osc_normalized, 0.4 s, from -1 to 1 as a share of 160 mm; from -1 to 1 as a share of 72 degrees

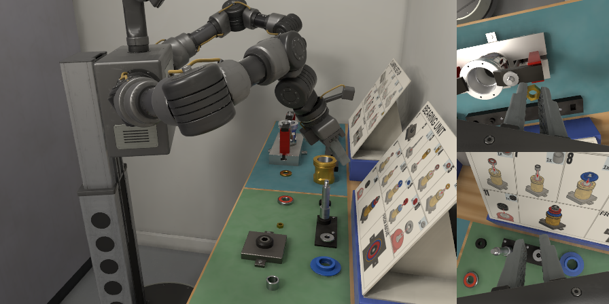R 550 -399 244, 54 8 -84, 14 -99 0, 19. L 581 311 195, 0 0 -100, 66 75 0, 16. Base. Camera 262 -1233 608, 3 93 -37, 100 -5 -4

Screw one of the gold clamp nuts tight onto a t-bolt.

[0.000, 0.000, 0.000, 0.000, 0.000, 0.000, 0.66, -0.055, -0.143, 0.110, -0.002, 0.001, 0.208, 1.00, 0.000, 0.000, 0.000]
